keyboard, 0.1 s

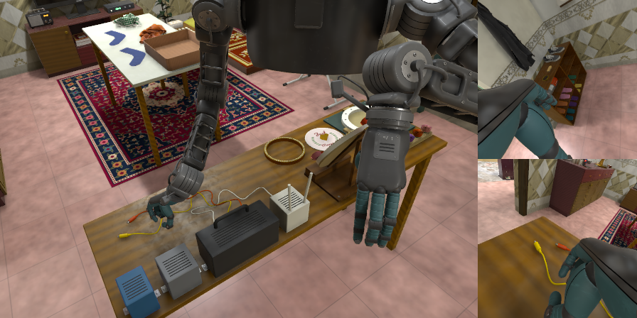R -294 831 694, -12 95 -29, -79 8 61, 15, tips 18 26 106, 17 68 108, 7 44 74, -10 40 66. L 179 427 376, 0 100 0, 26 0 96, 96, tips 15 12 123, 21 -106 124, 4 -106 125, -13 -107 122. Base. Camera 891, -4 64 77, 100 6 0

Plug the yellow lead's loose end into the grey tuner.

R> a11 f2 e4 j1
